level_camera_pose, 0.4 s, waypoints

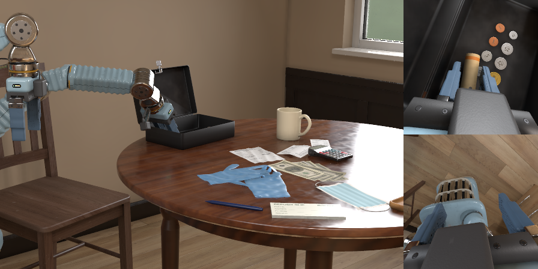R -390 336 1410, 0 100 0, -7 0 -100, 94. L -99 482 2006, 33 79 52, 84 0 -54, 35. Camera 508, 0 24 97, 100 -1 0
R403584602500600500493500400094 L475621752533579552584500446035

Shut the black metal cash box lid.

L475618751533579552584500446036
